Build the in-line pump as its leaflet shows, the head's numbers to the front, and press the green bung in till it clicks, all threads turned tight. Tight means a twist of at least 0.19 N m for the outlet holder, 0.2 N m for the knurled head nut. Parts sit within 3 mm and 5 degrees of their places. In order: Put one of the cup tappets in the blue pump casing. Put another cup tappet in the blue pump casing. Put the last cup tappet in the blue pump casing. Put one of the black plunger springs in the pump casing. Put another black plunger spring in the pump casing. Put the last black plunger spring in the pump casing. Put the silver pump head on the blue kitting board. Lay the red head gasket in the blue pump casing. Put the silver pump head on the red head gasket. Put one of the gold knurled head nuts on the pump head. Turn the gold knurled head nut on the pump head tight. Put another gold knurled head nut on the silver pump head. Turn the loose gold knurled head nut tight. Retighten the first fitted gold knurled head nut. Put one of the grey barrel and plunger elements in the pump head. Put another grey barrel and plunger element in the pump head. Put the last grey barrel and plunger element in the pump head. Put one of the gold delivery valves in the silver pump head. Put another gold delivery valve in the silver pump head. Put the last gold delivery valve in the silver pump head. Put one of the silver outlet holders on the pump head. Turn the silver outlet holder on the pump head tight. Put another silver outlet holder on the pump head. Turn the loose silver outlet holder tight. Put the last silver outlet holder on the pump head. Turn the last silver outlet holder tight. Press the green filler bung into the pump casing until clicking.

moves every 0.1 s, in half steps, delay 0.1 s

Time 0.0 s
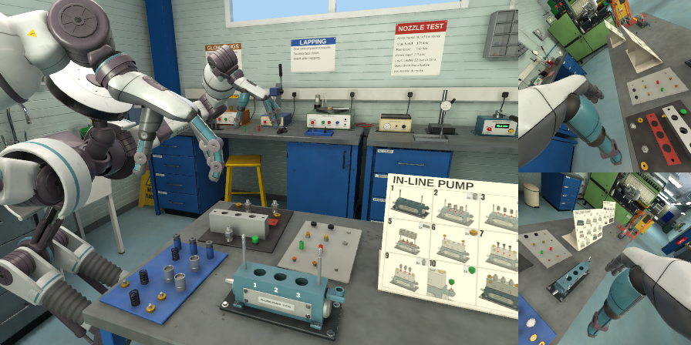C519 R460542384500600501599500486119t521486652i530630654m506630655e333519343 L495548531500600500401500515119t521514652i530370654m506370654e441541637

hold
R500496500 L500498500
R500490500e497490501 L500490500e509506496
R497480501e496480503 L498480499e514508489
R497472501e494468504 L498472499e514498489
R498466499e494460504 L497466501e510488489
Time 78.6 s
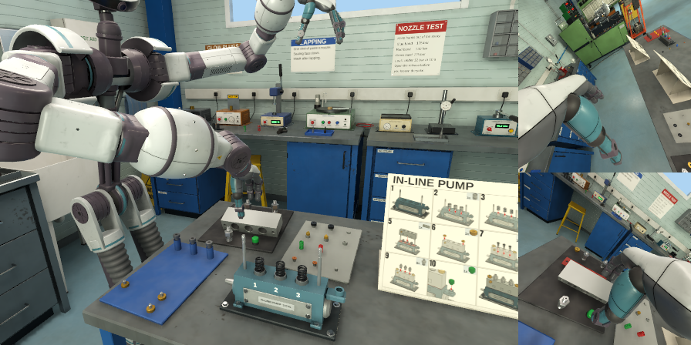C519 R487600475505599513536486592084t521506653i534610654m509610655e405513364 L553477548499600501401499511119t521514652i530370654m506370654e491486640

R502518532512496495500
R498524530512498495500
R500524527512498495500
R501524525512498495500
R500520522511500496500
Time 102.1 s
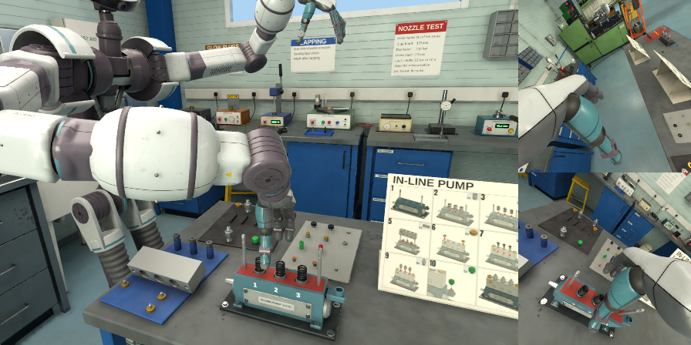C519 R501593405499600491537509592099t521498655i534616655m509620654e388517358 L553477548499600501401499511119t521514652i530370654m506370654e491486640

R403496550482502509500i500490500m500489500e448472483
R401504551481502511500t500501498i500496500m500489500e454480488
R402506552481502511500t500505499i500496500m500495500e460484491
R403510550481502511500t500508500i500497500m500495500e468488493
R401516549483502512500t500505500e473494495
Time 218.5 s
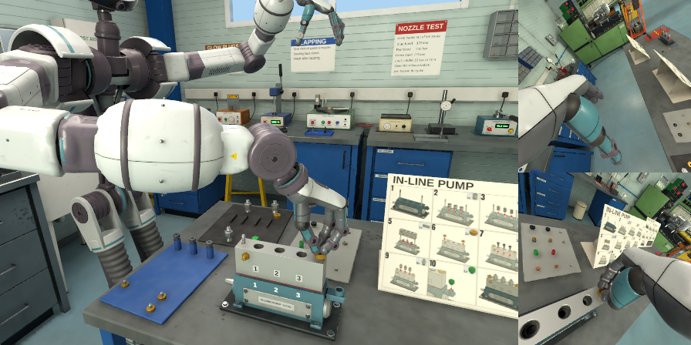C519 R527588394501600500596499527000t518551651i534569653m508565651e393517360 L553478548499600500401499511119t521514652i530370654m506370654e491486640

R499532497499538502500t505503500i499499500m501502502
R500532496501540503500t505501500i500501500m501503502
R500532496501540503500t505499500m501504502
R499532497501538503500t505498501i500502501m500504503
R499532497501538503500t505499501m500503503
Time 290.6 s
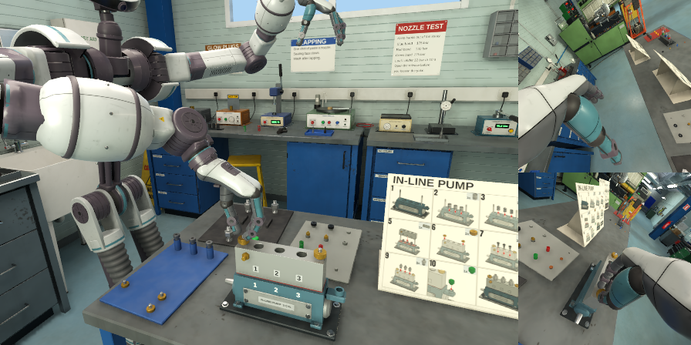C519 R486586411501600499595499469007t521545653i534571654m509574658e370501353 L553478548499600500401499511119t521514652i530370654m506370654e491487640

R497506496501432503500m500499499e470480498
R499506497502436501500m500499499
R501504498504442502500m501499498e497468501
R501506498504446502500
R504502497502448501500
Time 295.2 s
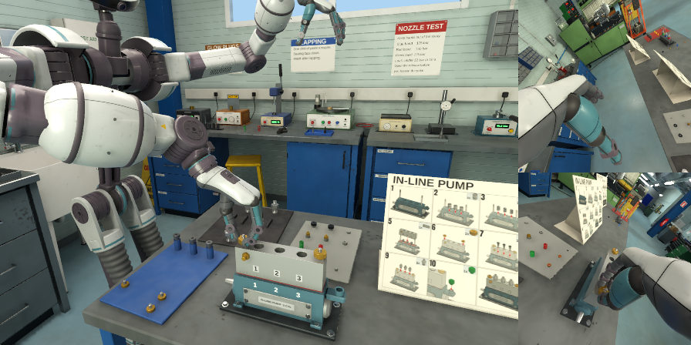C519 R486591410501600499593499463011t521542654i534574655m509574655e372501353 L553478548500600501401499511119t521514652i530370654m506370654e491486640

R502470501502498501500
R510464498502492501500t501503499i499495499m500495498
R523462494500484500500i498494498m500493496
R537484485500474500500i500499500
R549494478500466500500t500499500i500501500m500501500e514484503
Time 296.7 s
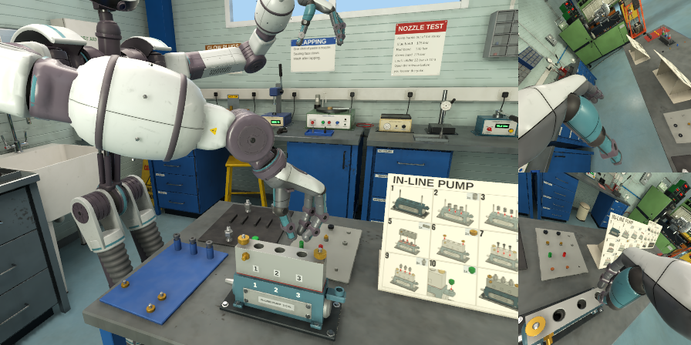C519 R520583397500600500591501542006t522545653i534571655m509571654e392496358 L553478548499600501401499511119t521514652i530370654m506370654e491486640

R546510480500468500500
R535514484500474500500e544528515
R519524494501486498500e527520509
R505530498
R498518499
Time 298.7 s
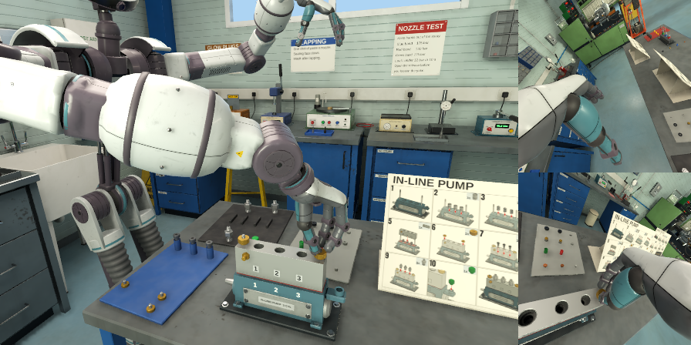C519 R528588394502600500591498541007t519544653i534571655m509571653e399498360 L553479549499600500401499511119t521514652i530370654m506370654e491487640

R490538493502540505500
R490538493502538505500t504501500m500502504
R489538495502538505500e509478504
R489538495502540505500t505501500m499502504
R487540494502540505500m499501504
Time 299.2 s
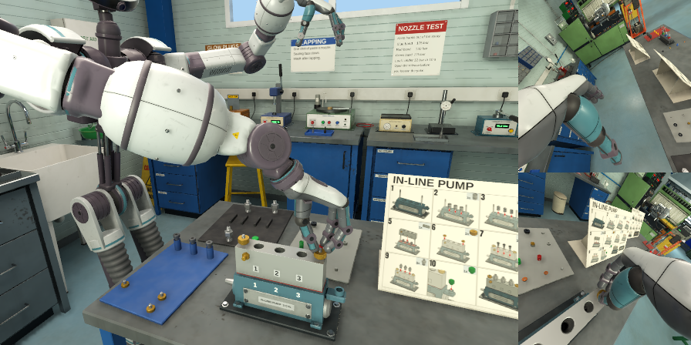C519 R528588395503600500599498511007t521544653i534571655m510572654e399491361 L553478549499600500401499511119t521514652i530370654m506370654e491487640

R487540494502540505500m499501504
R487540491501540507500t501501500
R487540491501540507500t499500500e512514504
R487536494504540506500t498500500m500498502e513512505
R495530497503538504500t496498500m500492498e517514506
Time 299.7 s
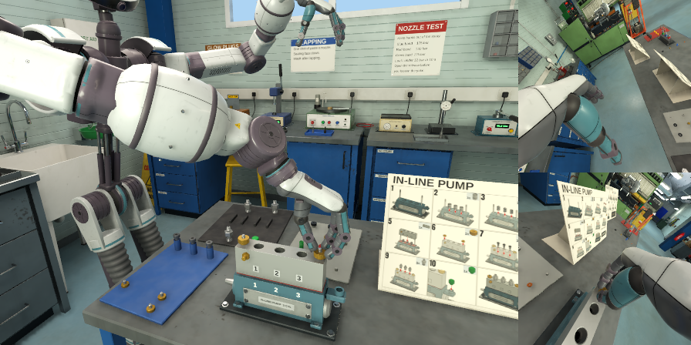C519 R527590395501600500596499473014t524543654i535573656m509581660e401492361 L553478548499600501401499511119t521514652i530370654m506370654e491487640

R497518496499538502500t496502500m500488496e519510507
R496514500499538502500t498503500m500491496e521510511
R496516503499538502500m501494496e525510513
R496516503500534500500t501504499i498497499e524508510
R496518503501520503500t501504499
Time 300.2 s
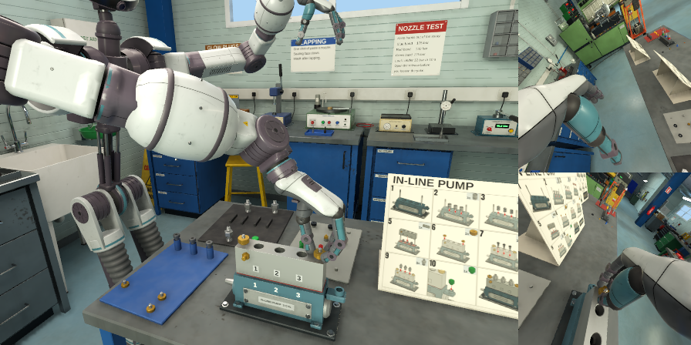C519 R527590394501600500582499442013t521542654i535573655m509577657e406494364 L553478548500600500401500511119t521514652i530370654m506370654e491486640

R496516503501506503500
hold
hold
Rm500493497
hold
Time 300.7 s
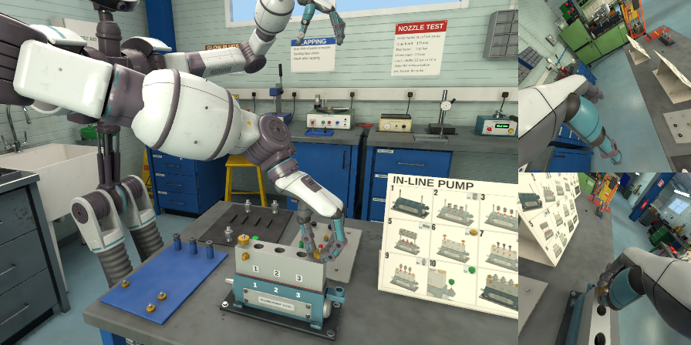C519 R527591395501600499580499441012t521542654i535573655m509577656e407494364 L553478548500600500401499511119t521514652i530370654m506370654e491486640

hold
Rm500492498
Rm500492498
hold
R497512501
R499502502
R501490503i498496498
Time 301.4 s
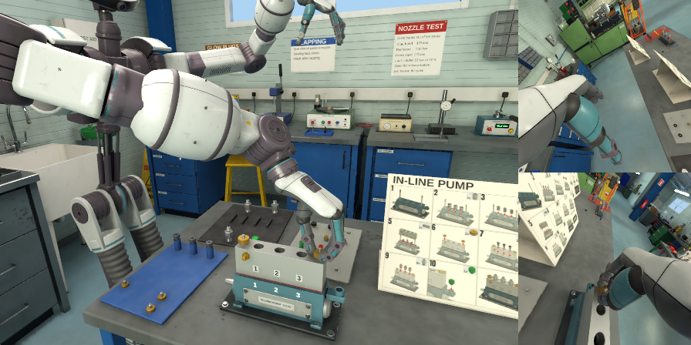C519 R527591394500600500580499440011t521543654i535574656m509575656e407494364 L553478548500600501401499511119t521514652i530370654m506370654e491487640

R501482503i498495498
R500476504500492500500i498494498m500495498
R498478504500462500500t500504499m500494497
R498482504501434498500i498491498m500492496e460482486
R494498504501428498500t500503499i500497499m500492496e471474492
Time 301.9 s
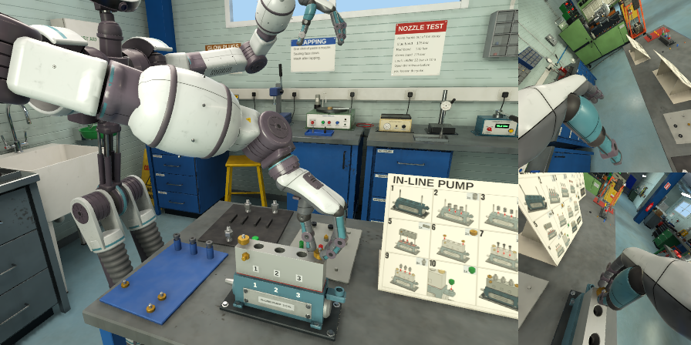C519 R528587394499600500587500450010t521543654i533572655m509574656e404492362 L554478548500600500401500511119t521514652i530370654m506370654e491486640

R498506499503436499500t500500499i501501501m500501500
R502506496502442501500t500499500i501503501
R502506496502448501500m500504502e495492497
R502502496503452499500
R499500497503454499500
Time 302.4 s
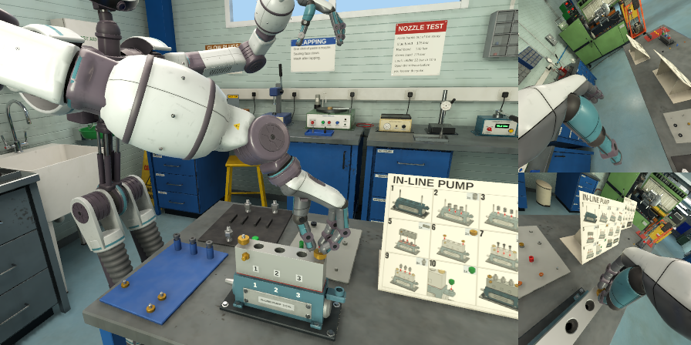C519 R527587394499600499600501506005t521545653i533570654m509570654e400488361 L553478548499600501401499511119t521514652i530370654m506370654e491486640

R499500497501454498500e492546494
R499500497501452498500e492568494
R499504497502450501500e496582498
R502504496502456501500e503576504
R502510496502474501500
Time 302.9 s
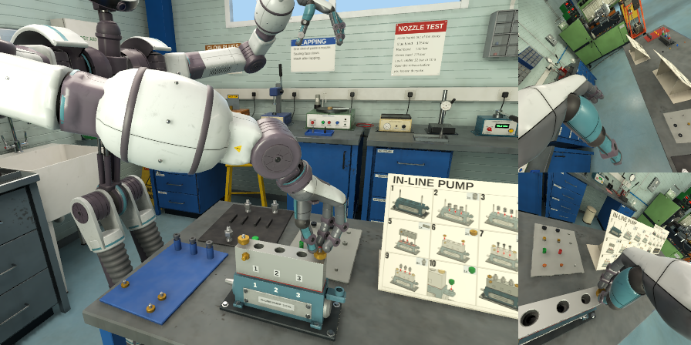C519 R527587394500600499588500548006t521544653i533571655m509571654e398500360 L553478548500600501401500511119t521514652i530370654m506370654e491486640

R500516500
R497516501
R496522500
R496524498m500502502
R495528497m500503503
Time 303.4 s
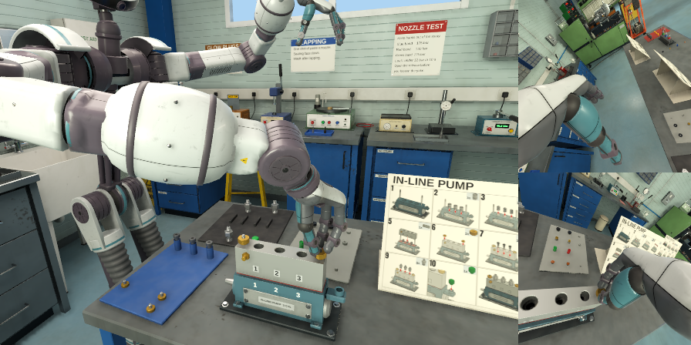C519 R528588393501600500581499558006t521544653i533571655m509569653e399507361 L553478548499600500401499511119t521514652i530370654m506370654e491486640

R493532496
R493536496500504504500t500501500m501505504
R493536496500518504500
R493536496500532504500m501506505
R492536498500538504500t501502500m501506505e492476494
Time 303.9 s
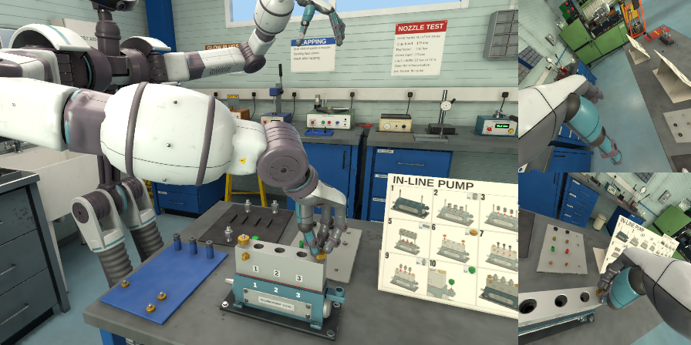C519 R528588394502600500584498554006t521544653i533571655m509569652e398506361 L553478549499600500401499511119t521514652i530370654m506370654e491486640

R490536497500540504500m501506506e496474496
R490536497502538505500m501507506e497478496
R490536497502538505500t504502499
R490538497502540505500t504502499m500507506
R490538497503540504500
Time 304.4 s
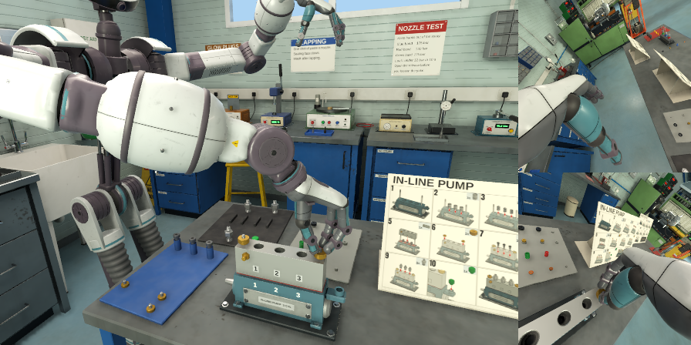C519 R528588394502600499598498518006t520545653i533571655m509571653e397498360 L553479549499600501401499511119t521514652i530370654m506370654e491487640

R490538497503538504500t503501500m500506506
R488538496502538505500e505508503
R490540497504540506500m500506506e509510504
R491540496504540506500t499499501e511514505
R488540496504540506500e513518505
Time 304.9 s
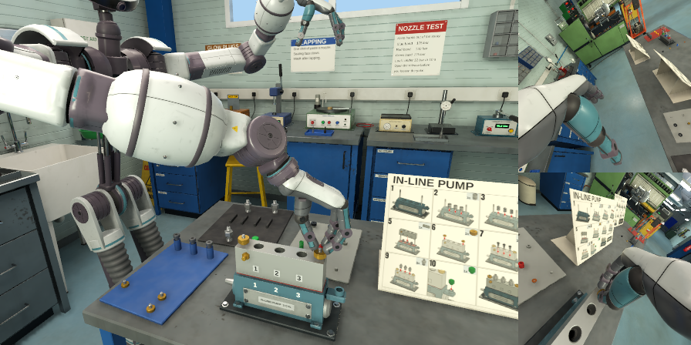C519 R528587395502600499599497487005t523546653i533571655m509572654e398497360 L553478549499600500401499511119t521514652i530370654m506370654e491486640

R489540495502536505500t498499500m500504505e513518505
R489542495e510514503
R487542494504508506500
Rm500502504
hold
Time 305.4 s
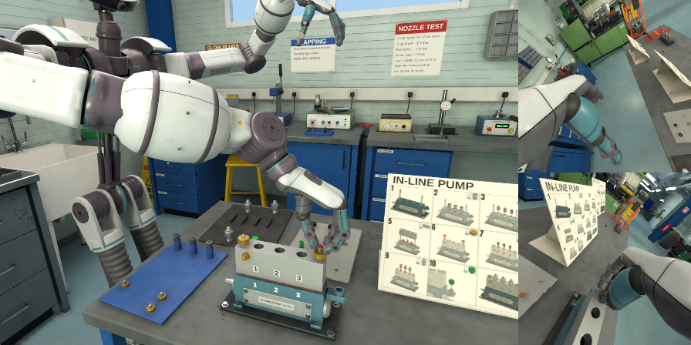C519 R528587395503600498594497466007t521545653i533571655m509574656e400499361 L553478549499600500401499511119t521514652i530370654m506370654e491487640

R488540492m500501503
R488528492
R488516492m499500502
R490506493
R490500493m499498500
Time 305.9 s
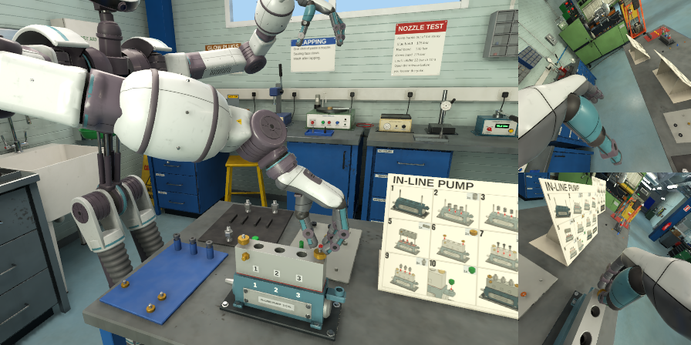C519 R528587395501600499594498466008t521545653i533571655m510576658e400498361 L553478548499600500401499511119t521514652i530370654m506370654e491487640

R492500494
Rm500498499
Rm500498497
hold
hold
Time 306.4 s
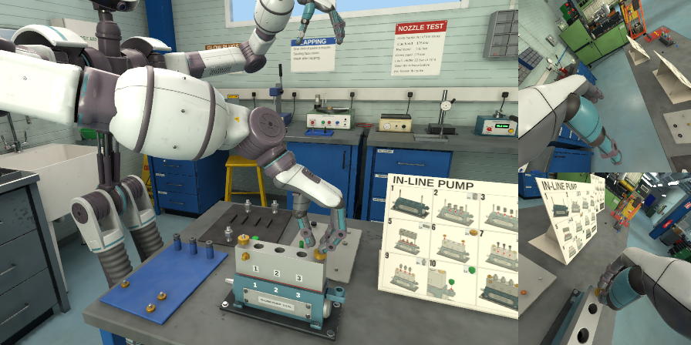C519 R526586394500600500594500465006t521545653i533571655m509572655e398498360 L553477548500600500401500511119t521514652i530370654m506370654e491486640

hold
R501508498
R503510499
R502510501
hold
